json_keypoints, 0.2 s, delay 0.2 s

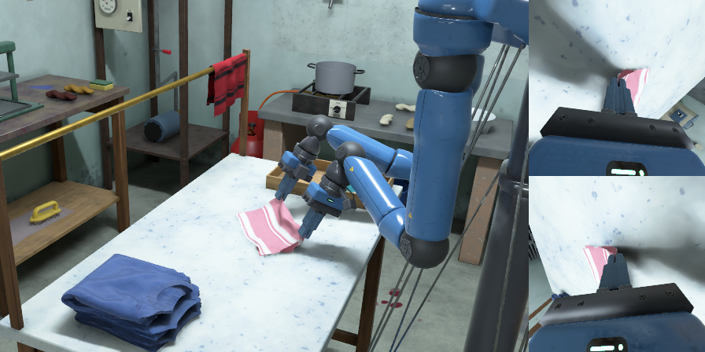R 499 -88 51, 36 28 -89, -70 -55 -45, 2. L 364 85 51, 36 28 -89, 70 55 45, 2. Base. Camera -28 1345 759, 35 -85 -39, -92 -39 5
{"right": {"points": [456.0, -121.1, 157.6, 506.4, -81.5, 55.6, 491.0, -93.6, 45.7]}, "left": {"points": [321.0, 51.0, 157.7, 371.4, 90.9, 55.8, 356.0, 78.6, 45.8]}, "base": [0.0, 0.0, 0.000]}

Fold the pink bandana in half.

{"right": {"points": [435.0, -137.5, 139.4, 481.9, -100.6, 34.8, 467.7, -111.8, 26.4]}, "left": {"points": [301.5, 35.6, 140.3, 347.8, 71.6, 35.1, 333.6, 60.2, 26.9]}, "base": [-0.1, -0.2, 0.001]}
